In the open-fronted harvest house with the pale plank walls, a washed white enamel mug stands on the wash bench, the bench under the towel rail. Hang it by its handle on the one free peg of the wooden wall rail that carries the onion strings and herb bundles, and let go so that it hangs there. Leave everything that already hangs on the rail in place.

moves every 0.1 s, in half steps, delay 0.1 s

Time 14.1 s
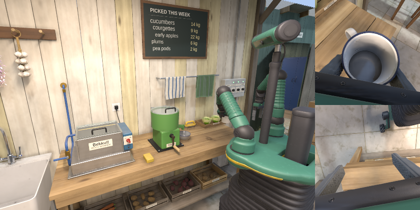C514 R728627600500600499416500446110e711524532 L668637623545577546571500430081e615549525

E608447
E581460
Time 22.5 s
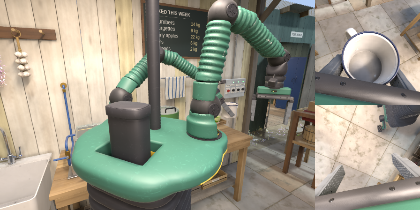C514 R615565413500600500412500548110e547462395 L606574476562577483472500404081e494488477

B481557457
B482555459
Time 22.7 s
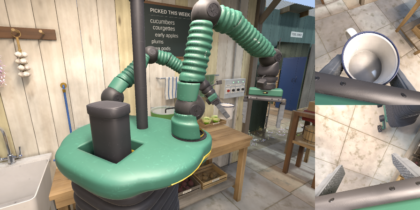C514 R605565408500600500415500552110e540462394 L600574472561577479468500405081e490488478

B483552462
B484549464
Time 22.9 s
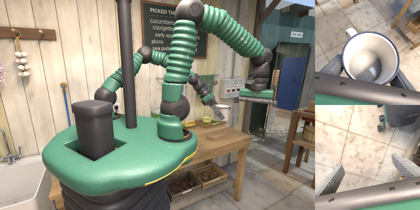C514 R590565401500600500419500559110e520462393 L589575465559577475460500408081e479488481

B484546465
B485543468
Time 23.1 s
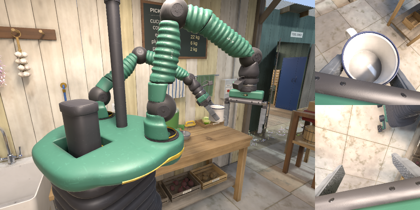C514 R581565399500600500422500562110e514462393 L583574463558577472457500410081e475488482

B486539471
B488536473
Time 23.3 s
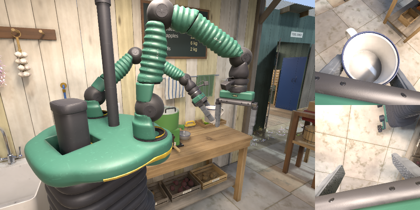C514 R569565395500600500425500567110e499462393 L575574459556577469451500413081e466488485

B489532475
B490529478
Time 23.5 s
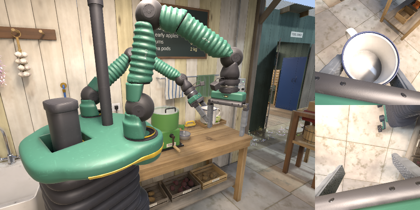C514 R562565393500600500427500569110e495462393 L570574457555577467449500414081e464488486

B491525481
B493521484
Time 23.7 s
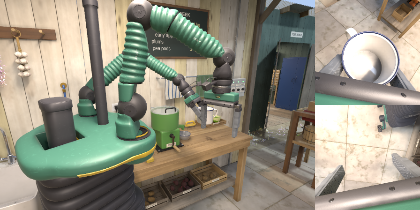C514 R554565392500600500430500572110e484462394 L565574455554577465445500416081e458488488

B494517487
B495513490
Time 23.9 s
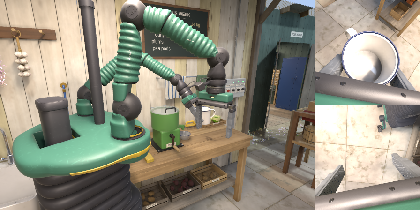C514 R551565391500600500431500573110e482462395 L562574454554576464444500417081e457488489

B496509493
B498505497
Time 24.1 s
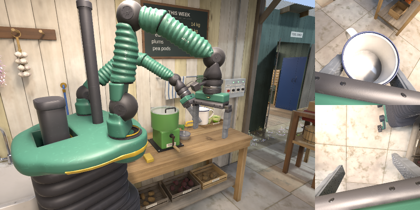C514 R548565391500600500432500574110e479462395 L560574454553576463443500418081e455488490

hold
hold
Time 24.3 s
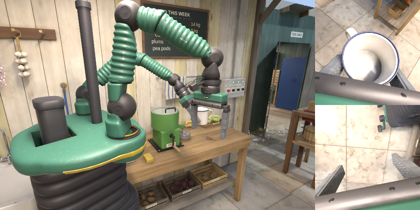C514 R547565391500600500433500574110e477462396 L559574453553576463443500418081e454488490

L494500538507490498500
L482500582515478494500
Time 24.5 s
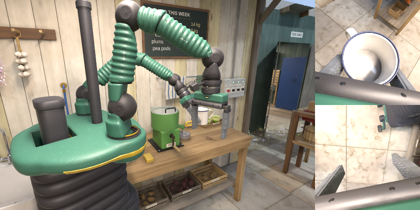C514 R547565390500600500433500574110e477462396 L560575454553577464443501418081e454488490

L470492621521468489500
L462480648522462484500
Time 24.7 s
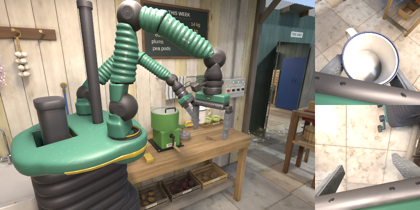C514 R548565390499600500433499574110e477462396 L558575468561577478455511411081e449482490

L458466660522458481500
L457458658520458477500
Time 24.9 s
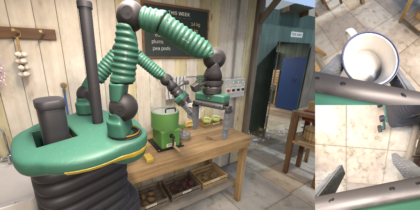C514 R548565390499600500433500574110e477462396 L556573481566574490466518408081e446479489

L456450653518458476500
L454446649518460476500
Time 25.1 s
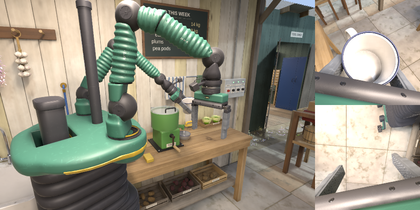C514 R547565391500600500433500574110e477462396 L550567502574566509486528405081e438474488

L449440645519460475500e466476482
L441434639519460475500
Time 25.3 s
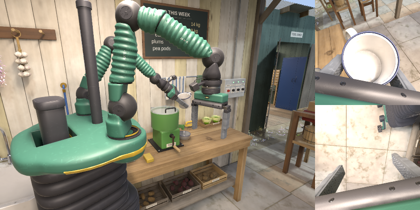C514 R547565391499600500433500574110e477462396 L547563514577560520499533406081e436472488

L432430634521462476500
L424430631520462477500
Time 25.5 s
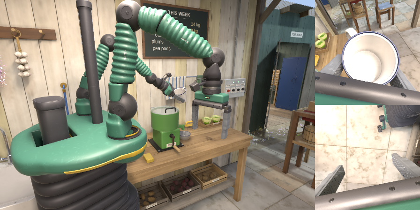C514 R547565390499600500433500574110e477462396 L541556528578551535515539409081e432470486

L415428627521460479500
L408428623523460480500
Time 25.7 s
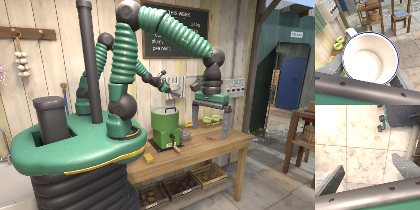C514 R547565390499600500433500574110e477462396 L534549542576542549531543415081e428468486

L400428617525460481500
L393428610523460483500
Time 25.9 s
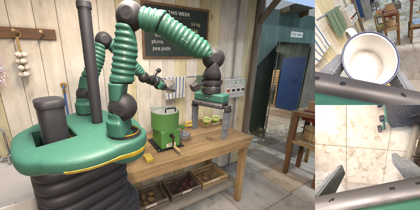C514 R547565390499600500433500574110e477462396 L524541555571532563546547425081e425467485

L385430601524460485500
L377430595523460487500
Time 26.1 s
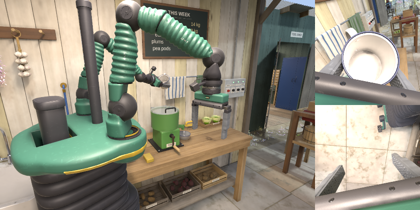C514 R547565390499600500433500574110e477462396 L510532570560519577561551440081e421465484

L370432584523458490500
L363432576525456491500
